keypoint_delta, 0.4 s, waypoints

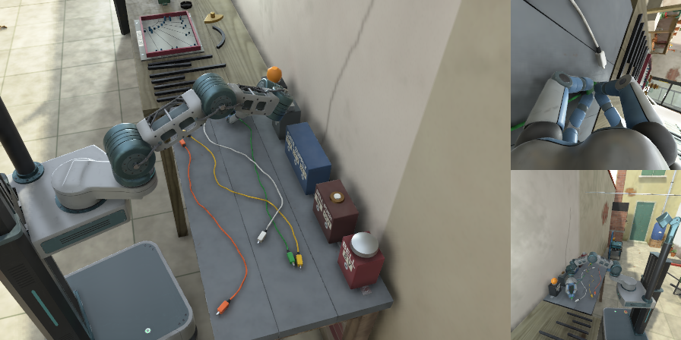R -102 961 1265, -54 63 55, 19 -55 81, 10, tips 0 -19 156, 9 0 152, 0 10 153, -19 0 156. Camera 990, 0 71 70, 100 0 0

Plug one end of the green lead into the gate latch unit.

R487459484524495530526507511t500511495i491500495m500491495r517500491
